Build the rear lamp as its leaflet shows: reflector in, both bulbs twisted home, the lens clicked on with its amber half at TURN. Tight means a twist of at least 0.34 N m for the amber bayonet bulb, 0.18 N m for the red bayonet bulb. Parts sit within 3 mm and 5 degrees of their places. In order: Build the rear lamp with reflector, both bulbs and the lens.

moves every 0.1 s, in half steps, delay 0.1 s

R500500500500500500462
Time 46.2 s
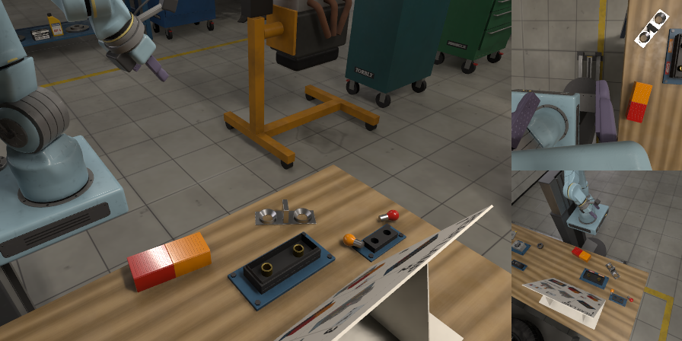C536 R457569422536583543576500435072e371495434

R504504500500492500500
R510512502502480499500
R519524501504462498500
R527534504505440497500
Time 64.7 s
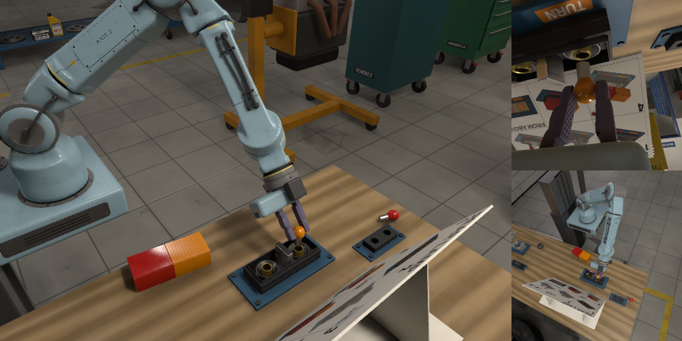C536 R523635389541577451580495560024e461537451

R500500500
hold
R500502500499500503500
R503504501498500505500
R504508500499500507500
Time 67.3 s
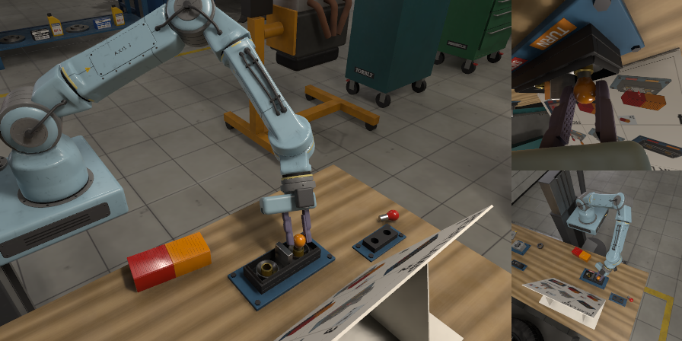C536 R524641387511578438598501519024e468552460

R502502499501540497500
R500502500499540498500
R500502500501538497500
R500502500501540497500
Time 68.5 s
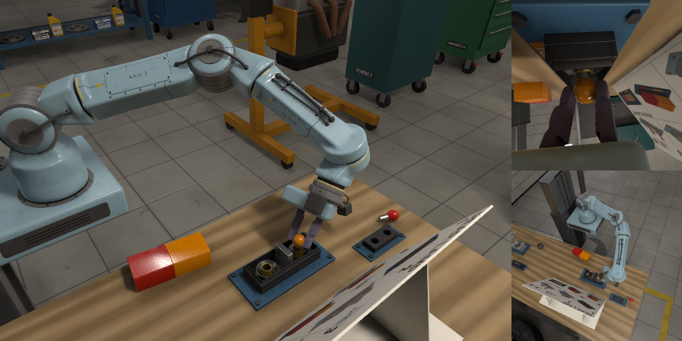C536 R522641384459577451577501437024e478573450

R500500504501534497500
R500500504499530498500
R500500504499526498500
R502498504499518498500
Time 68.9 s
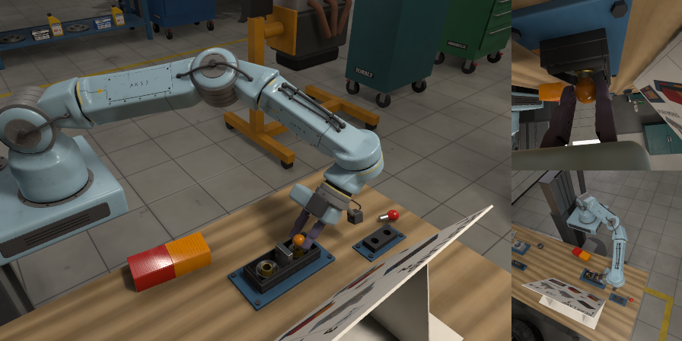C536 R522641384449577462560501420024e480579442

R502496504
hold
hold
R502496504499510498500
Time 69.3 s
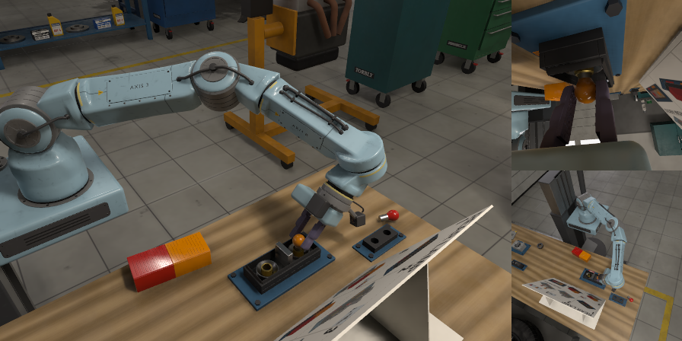C536 R522641384448577464558501418023e480579441

R500498504499516498500
R500498504499518498500
R500498504499518498500
R500498504502514499500
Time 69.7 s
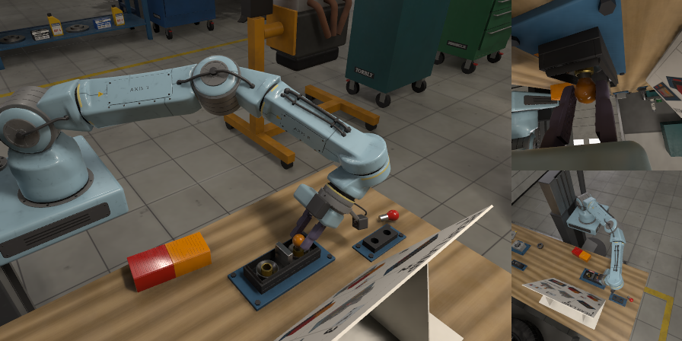C536 R522641384445577468550500413023e481581438

hold
hold
R500498504500510500500
R500498504499516498500
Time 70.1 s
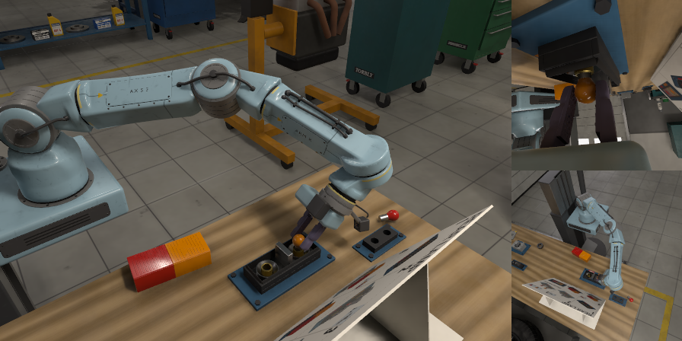C536 R522641384444578471547500412023e481581436

R500498504499520498500
R500498504500520500500
hold
hold
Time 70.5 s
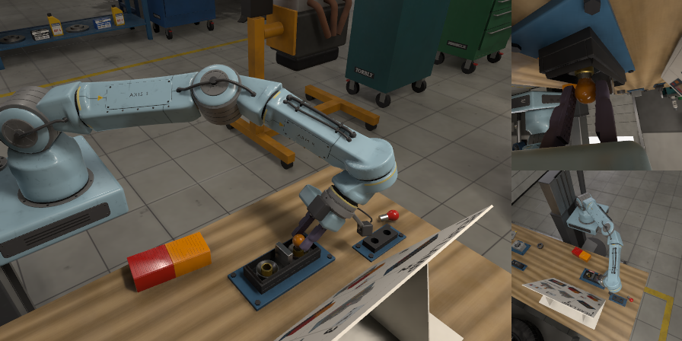C536 R521641384441577476537500407023e481583432

hold
R498498505502516499500
R497498504502524499500
R497498504500520500500
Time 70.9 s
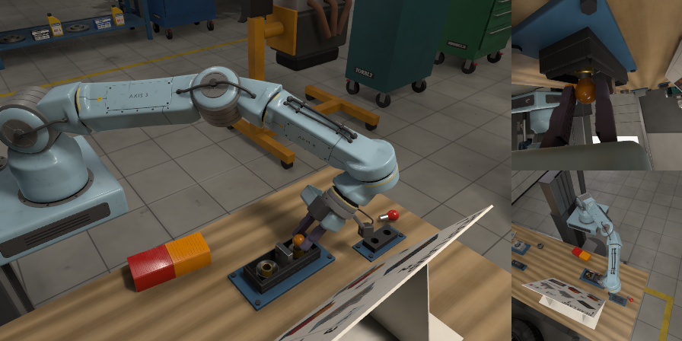C536 R521641384440578481530501405024e481584430

hold
hold
R497498504500504500510
R499498503
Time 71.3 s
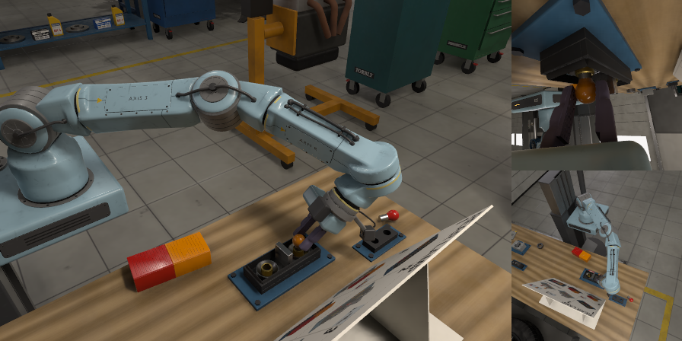C536 R521641384440578482528500404024e481585429

R500498500
R499498498
hold
hold
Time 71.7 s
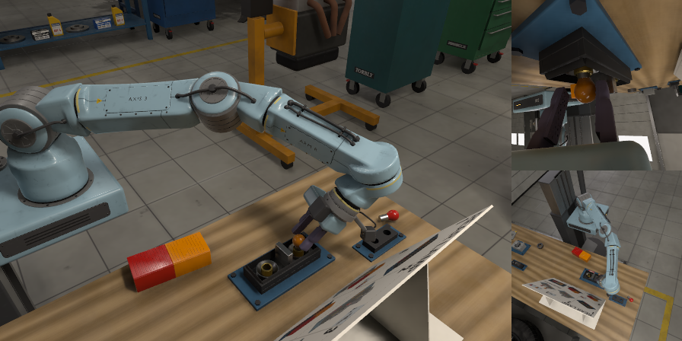C536 R521641384439578483527500404034e481585428

hold
R500484500
R502466499501500497500
R514454497502502490500
R531458495505506479500
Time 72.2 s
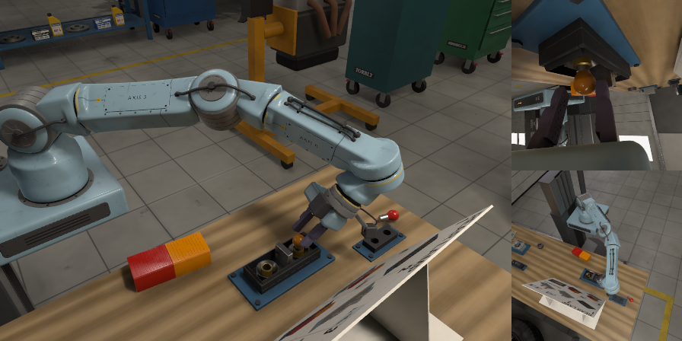C536 R522637384440578483527500404034e481583428

R549496490507508467500
R559536487510510459500
R549550490508508464500
R528536492505506475500
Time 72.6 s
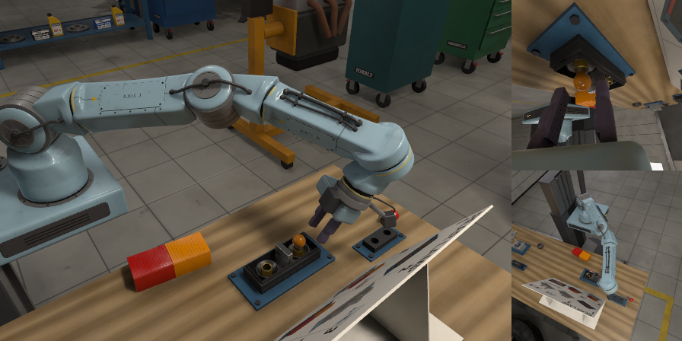C536 R532638382461592492520500402034e480581421

R512520501
hold
hold
hold
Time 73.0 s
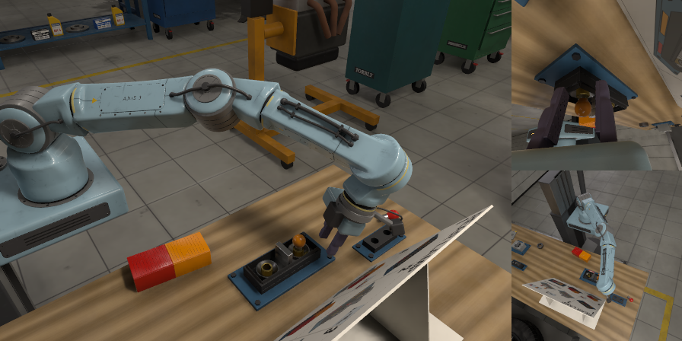C536 R535641381468594494518500402034e480581421

B501500500
B507500500
B519500500
B533500500
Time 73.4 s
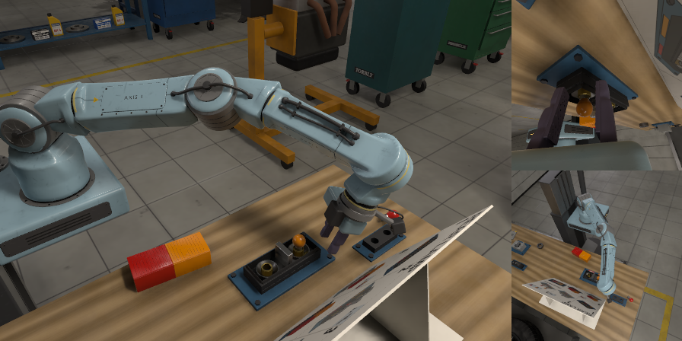C536 R536641382468594494519500402034e481581422

B545500501
B553499501
B558499501
B560500500
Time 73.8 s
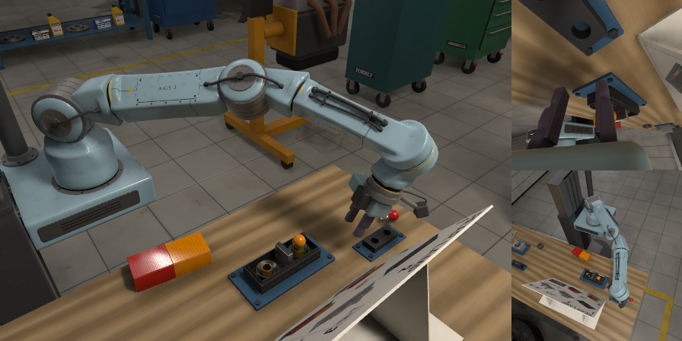C536 R555641397468594494519500402034e500581437

B557500500
B551500500
B541500501
B530499501
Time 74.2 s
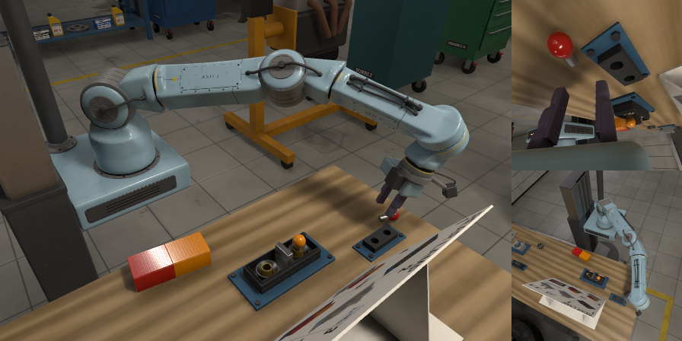C536 R572641409468594494519500402034e515581448

B516499500
hold
hold
hold
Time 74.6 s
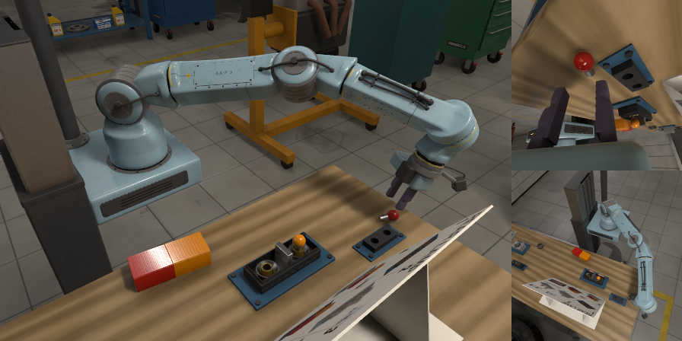C536 R577641413468594494519500402034e522581453

hold
hold
hold
R504512498
R505526497500498500500
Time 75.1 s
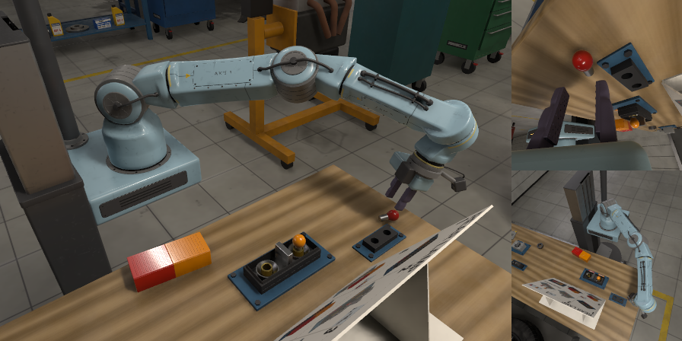C536 R577641413468594494519500402034e522581453

R504540498
R503546501499498498500
R503538501
R501526502
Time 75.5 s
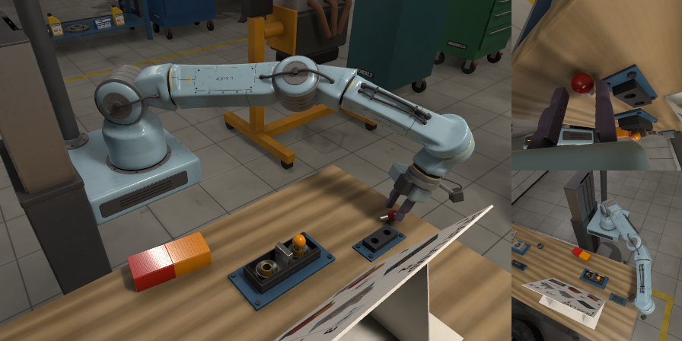C536 R578651413468595493520500402034e522587452

R501512502
hold
hold
hold
R500500500500500500466
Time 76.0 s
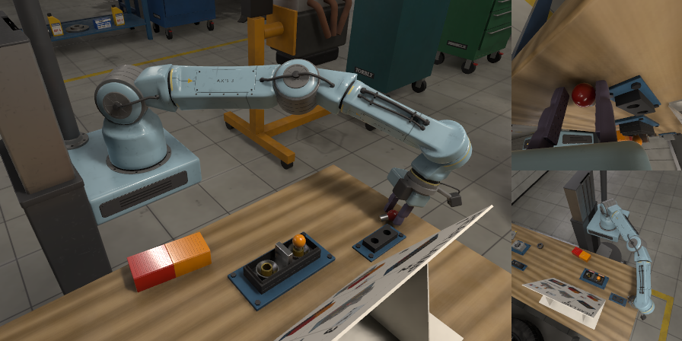C536 R578652413469595493520500402034e522588452

hold
hold
hold
hold
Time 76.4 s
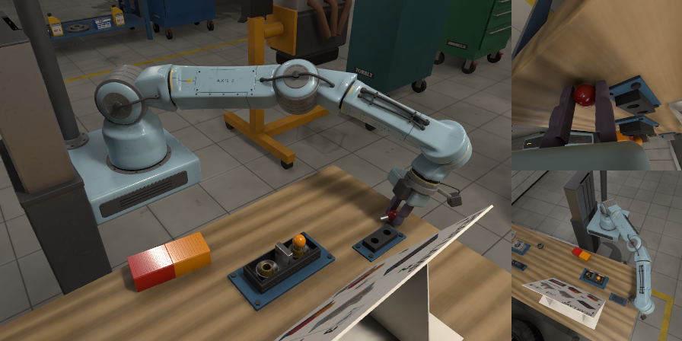C536 R578652413469595493520500402024e522588452

hold
R500490500502498499500
R498470501501498497500
R494454497502494490500
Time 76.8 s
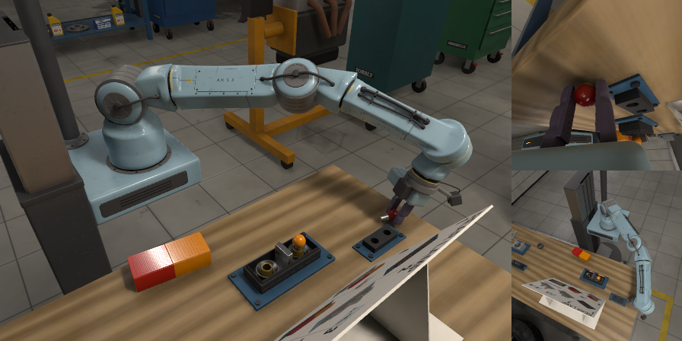C536 R578651413469595493521500402023e522587452

R488446490504486482500
R482442487506482477500
R476440485507482474500
R463444477509480470500
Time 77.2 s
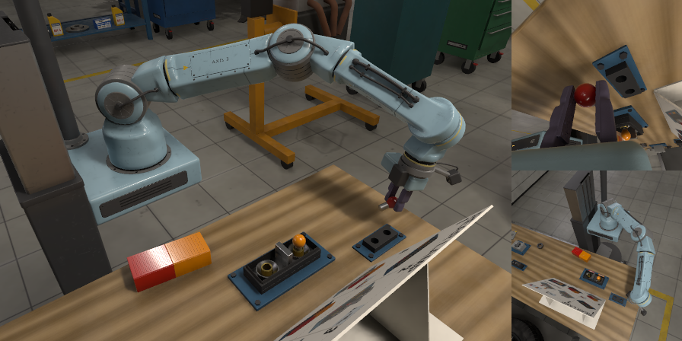C536 R575639411483598494531499405023e520571458

R448444469512476467500
R433446463513474464500
R424452459517470464500
R414456452523468461500
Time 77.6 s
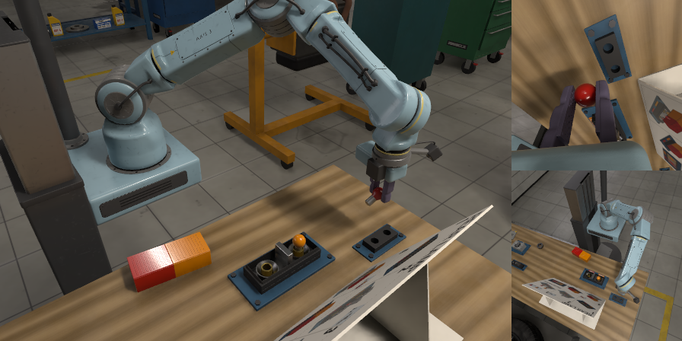C536 R561626402513599504550498414023e506540455

R410464450524468460500
R406470450527466461500
R404476451529466465500
R407484452530468466500
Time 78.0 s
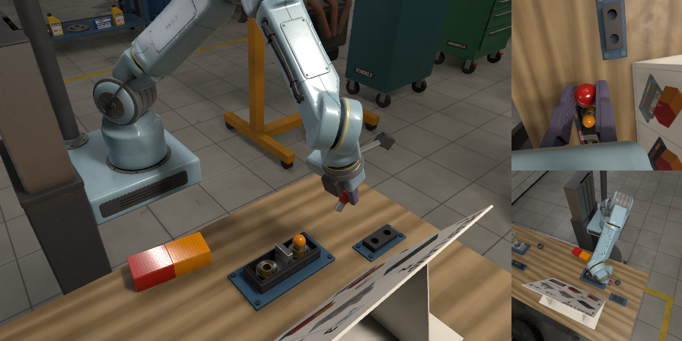C536 R544620393533591525566496425023e492528438

R407492452531468468500e444508394
R410502453533468472500e451528394
R407514452535468472500e447546381
R411528454538468473500
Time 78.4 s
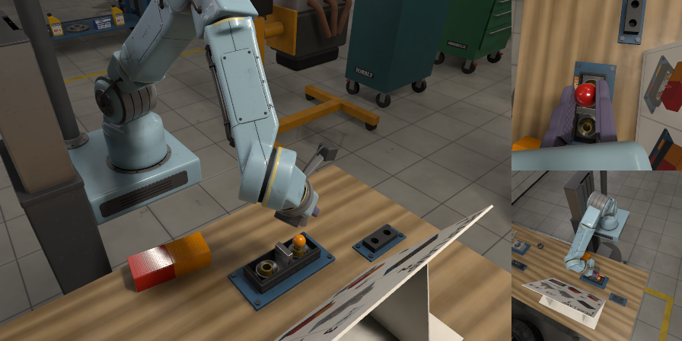C536 R524619383543573553581494442023e478528416

R423554461539466475500
R442574472537470481500
R468570487523482488500
R489550497
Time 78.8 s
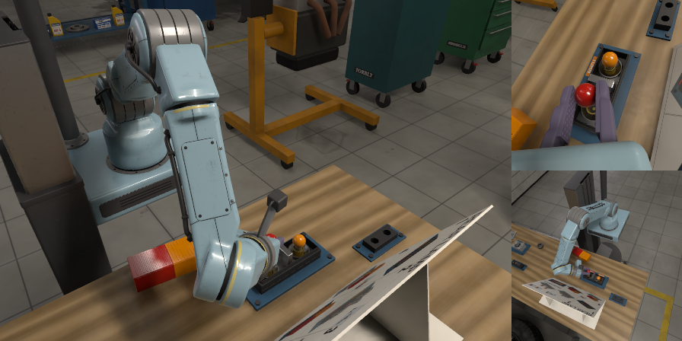C536 R509631375538549578591493460023e468545390

R501524502
hold
hold
hold
hold
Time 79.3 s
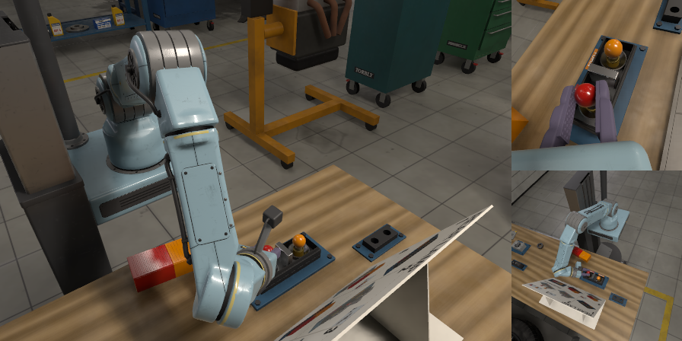C536 R509635375538548579592493460023e468551386

R499504498501500502500
R499508498500500504500
R499510498
R500510500501500502500
R500512500
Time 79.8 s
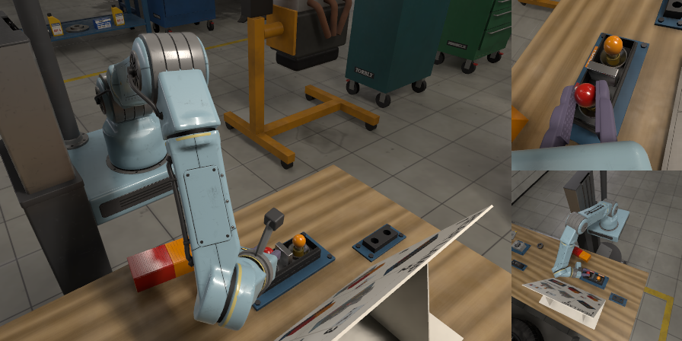C536 R509637375537548579592495460023e468552386

R500512500
R500516500
R500512500
R500510500
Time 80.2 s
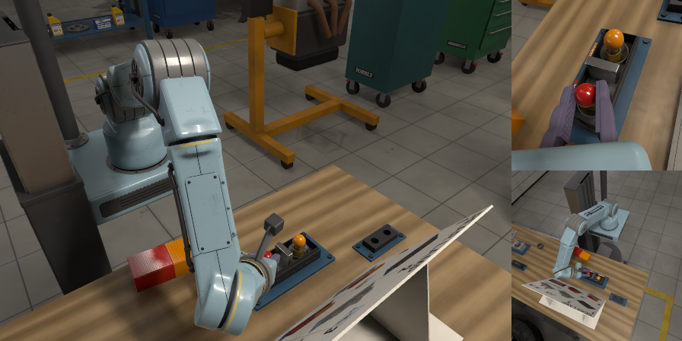C536 R509640375537548580592495460023e469554385

R500508500
hold
hold
R502506499499508498500
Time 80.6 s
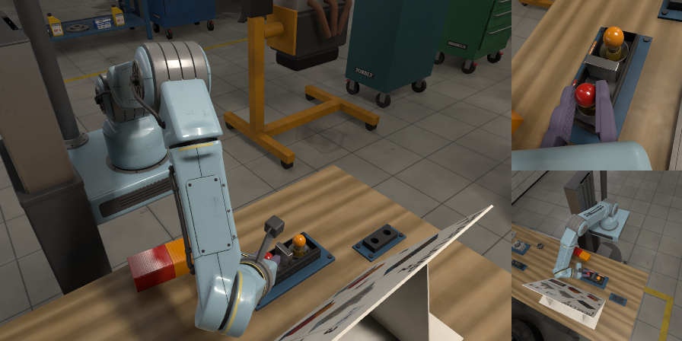C536 R509640375537548580592496460023e469555385

R501502497499520498500
R502502495497530499500
R502502495497536499500
R502502495499538498500
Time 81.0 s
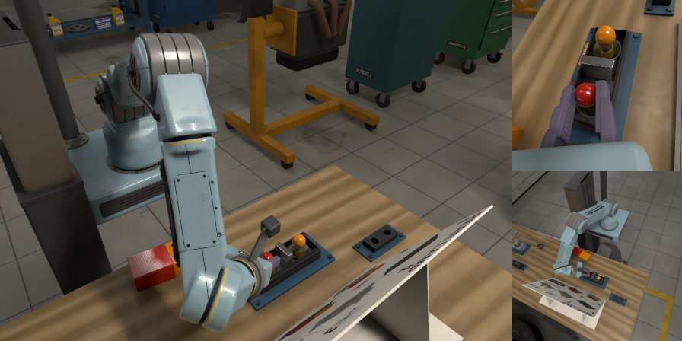C536 R509640374552548570582495443023e468551387

R502502495500538500500
R502502495498540501500
R502502495498540501500
R502502495500538500500
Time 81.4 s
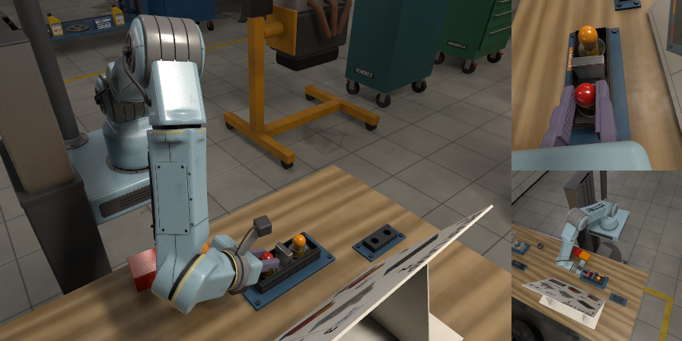C536 R509640373569548554564495424023e467547389

R502502495500538500500
R500502496500540500500
R500502496500540500500
R500502496500538500500
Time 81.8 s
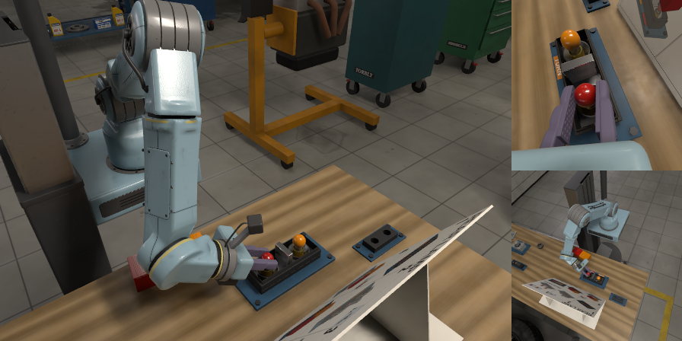C536 R508640372581548532540495408023e467543392

R500502496500538500500
R500500496501538502500
R500500496500540500500
R500500496500540500500
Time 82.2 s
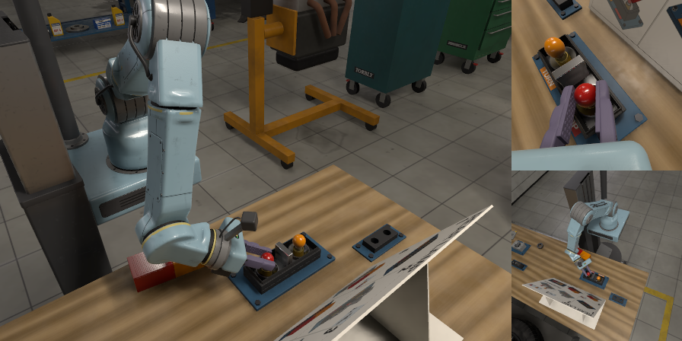C536 R507640372587548504508494400023e470539397

R500500496500538500500
R500500496502538499500
R500500496502538499500
R500500496502536499500
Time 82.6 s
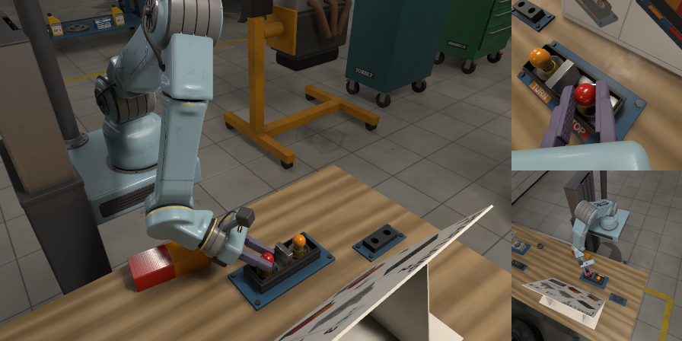C536 R506640371586549483483494402023e473537400

R500500496502532499500
R503500496502526499500
R503498496502522499500
R503498496
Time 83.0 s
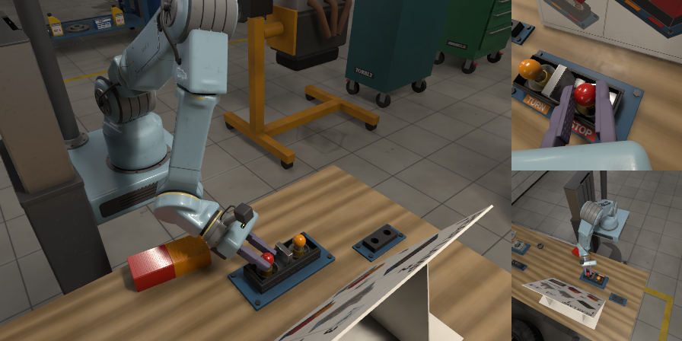C536 R506640371580549465463494407023e478537405

R503496496501506497500
hold
hold
R503496496501510497500
R503496496501518497500
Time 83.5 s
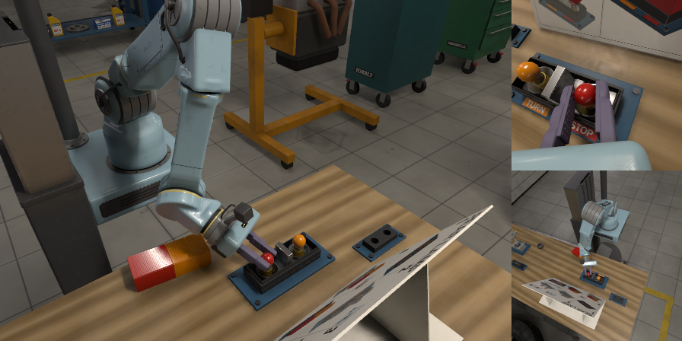C536 R505640371579549463460494409023e479536407

R503496496499522498500
R503496496499520498500
R501496497501514497500
hold
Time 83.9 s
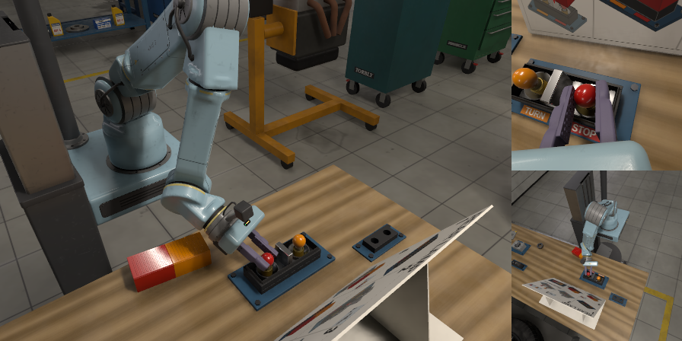C536 R505640371574549454450494414024e482536410

hold
R500500500500500500500
hold
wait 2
R500500500500500500510
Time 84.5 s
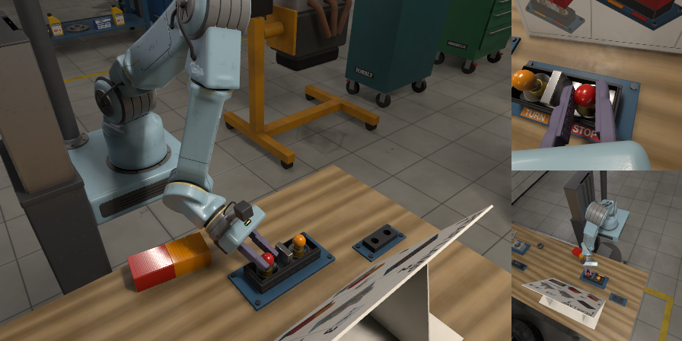C536 R505640371573549453448494415024e483536410

R500500500500500500506
hold
hold
hold
R499494498500502500500
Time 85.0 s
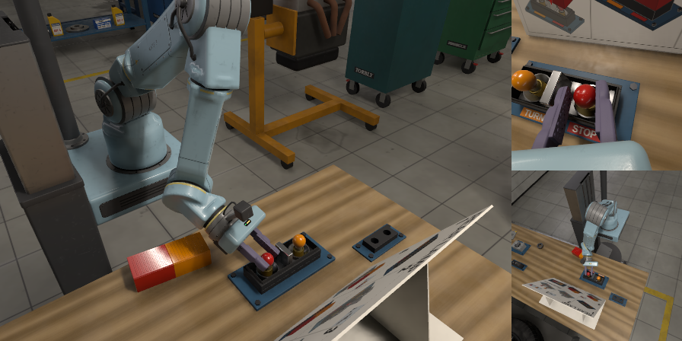C536 R505640371573549453448494415030e483536410

R497486495
R496456497505498504500
R492426502507492510500
R474434507514480522500
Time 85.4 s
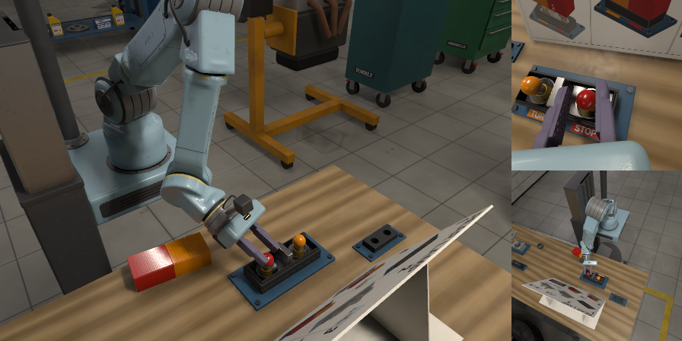C536 R504631370572552455450495413030e476526416

R451468505520468534500e408432514
R435490500517466536500e413454494
R431498502512466532500
R432504504510462528500
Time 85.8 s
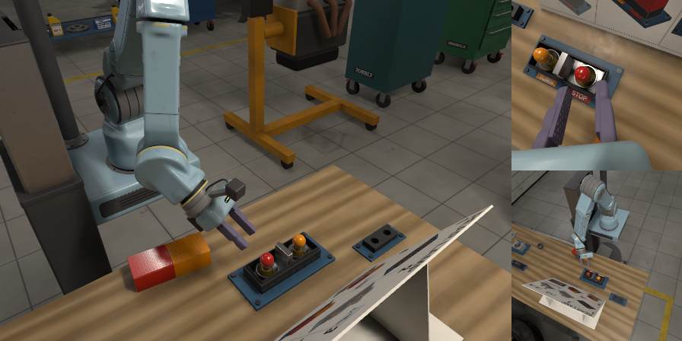C536 R494626371566571476470495405030e463516417

R424508501508456523500
R413512503506450515500e446506458
R407516504506446499500e431520437
R410518504509446482500e424536420
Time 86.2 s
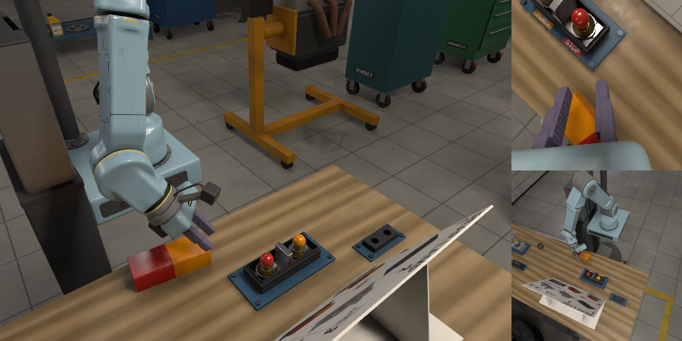C536 R477628371560580500504497400030e451515412

R419522504511448469500
R429526503514452463500
R452526503515464468500
R472524503510476477500
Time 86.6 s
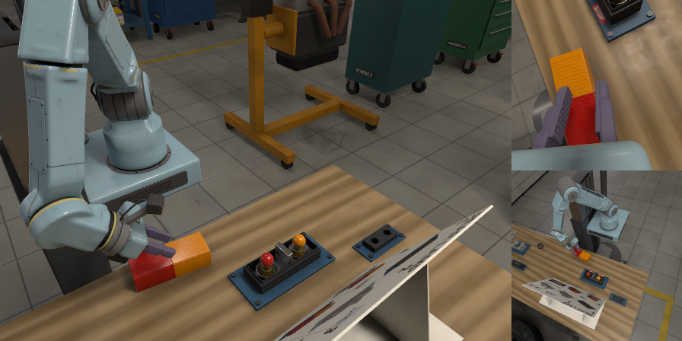C536 R461632372570564530539500408030e435525395

R491514505505488488500
R496506502503496496500
hold
hold
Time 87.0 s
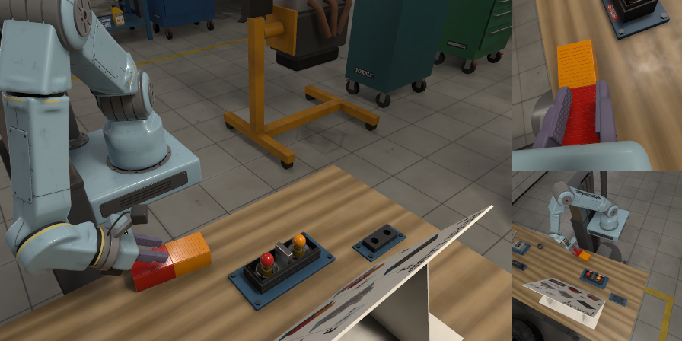C536 R459635372573558538546500411030e429531387

R500504500500500500540
R502510499500500500540
R502514499500500500540
R502516499500498500535
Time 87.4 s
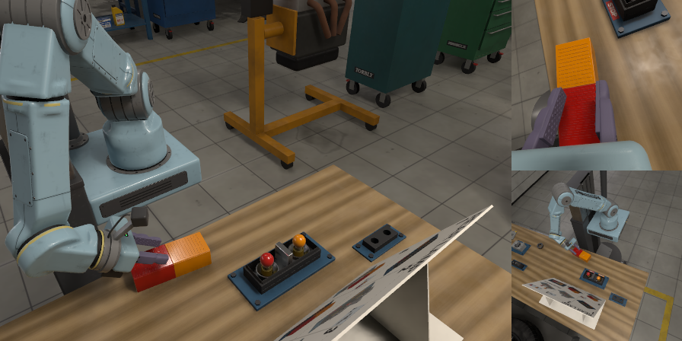C536 R459636372573558538546500411043e429532387

R500518500
R500522500
R498530501
R499536503
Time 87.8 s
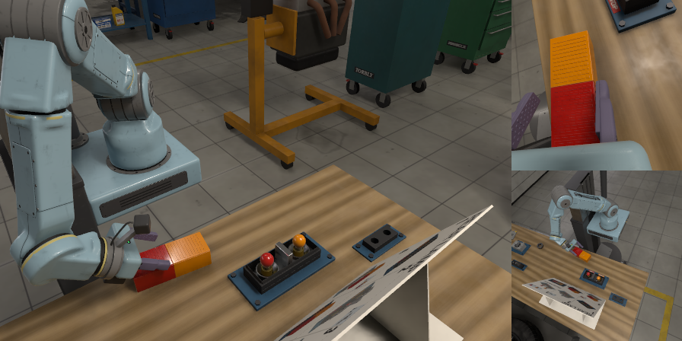C536 R459641372572557538547500412072e429535384

R499532503
R499524503
hold
hold
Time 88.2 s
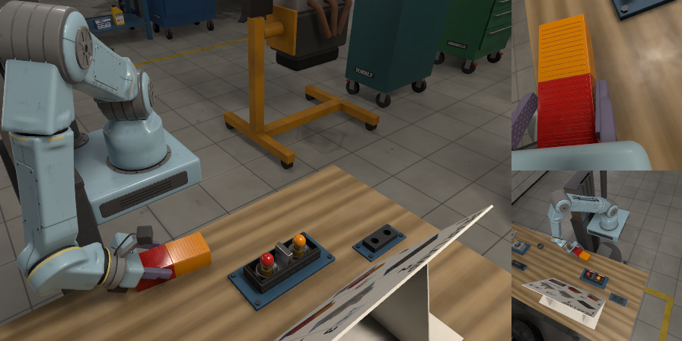C536 R459647373572557538547500412072e430541381

R500500500
hold
R500500500500500500460
R500500500500500500460
R500500500500500500460
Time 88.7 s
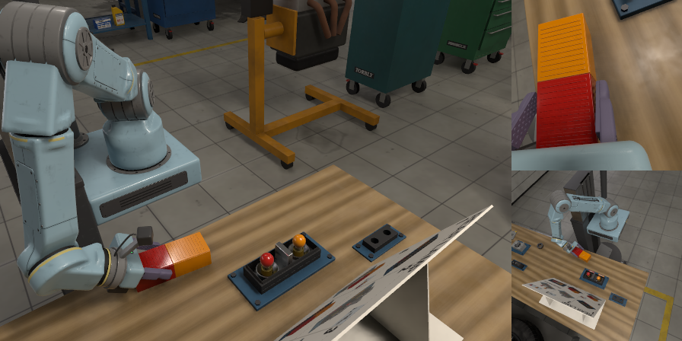C536 R459647373572557538547500412064e430541380

R500500500500500500460
R500500500500500500490
R500500500500500500490
R500498500500500500490
R500478500
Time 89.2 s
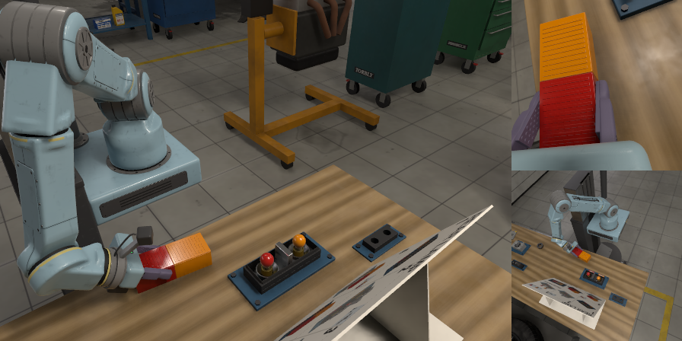C536 R459647373572557538547500412057e430541380

R506456499
R541440501500496500500
R581436503502492499500
R607444505502490499500
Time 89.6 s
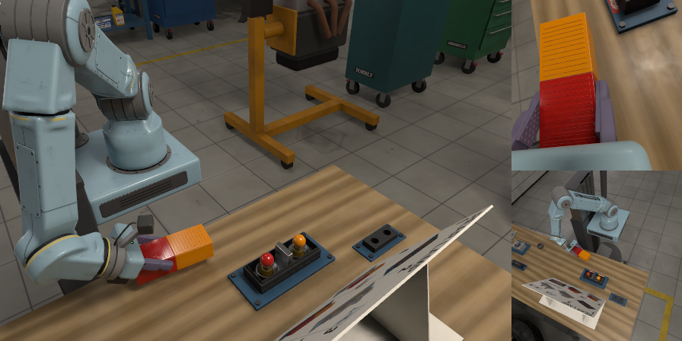C536 R464637373571558540548500413057e435532387

R617454504500490500500
R622464504499490498500e560486527
R624470505499490498500e557496522
R624480503500492500500
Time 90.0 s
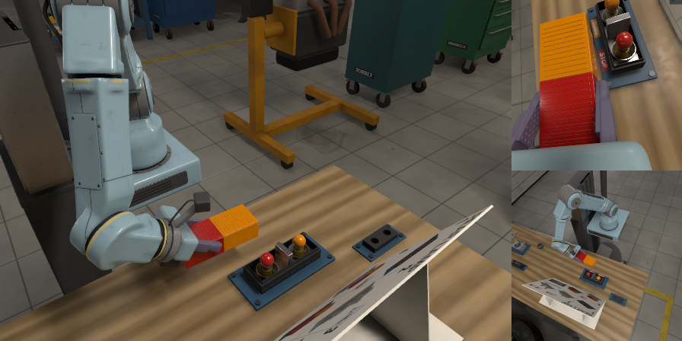C536 R486629374569557545554500416057e445529393

R616492502500492500500
R587506502500494500500
R553518502500496500500
R523514501
